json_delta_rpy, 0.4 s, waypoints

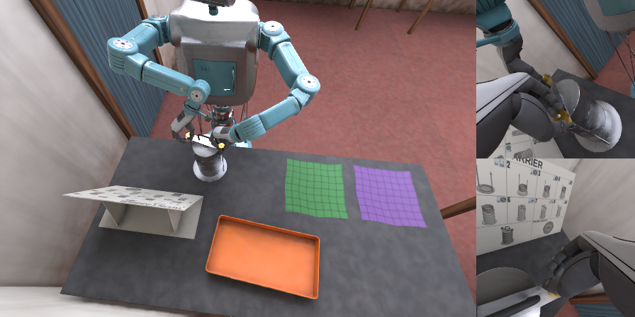R 476 -68 231, 1 11 -99, 43 -90 -9, 14, tips 15 32 124, 21 61 125, 4 61 125. L 493 80 232, -1 -10 -99, 28 95 -10, 17, tips 14 -32 123, 21 -64 126, 4 -63 125. Base. Camera 988 185 965, -51 -4 -86, -10 99 2

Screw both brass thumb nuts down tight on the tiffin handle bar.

{"right": {"position": {"x": -0.4, "y": 0.3, "z": 9.8}, "rotation": {"roll": -0.2, "pitch": -0.2, "yaw": 1.3}, "grip": 0.36, "thumb": {"thumb_x": 0.0, "thumb_y": -10.8, "thumb_z": 0.1}, "index": {"index_x": 0.0, "index_y": 9.8, "index_z": 0.0}, "middle": {"middle_x": 0.0, "middle_y": 9.3, "middle_z": 0.0}}, "left": {"position": {"x": 0.0, "y": -0.2, "z": 10.0}, "rotation": {"roll": -0.1, "pitch": 0.2, "yaw": 1.4}, "grip": 0.22, "thumb": {"thumb_x": 0.0, "thumb_y": 2.7, "thumb_z": -0.1}, "index": {"index_x": -0.1, "index_y": -1.4, "index_z": 0.2}, "middle": {"middle_x": -0.2, "middle_y": -2.4, "middle_z": 0.0}}, "base": {"forward": 0.1, "left": 0.0, "turn_left": 0.0}}
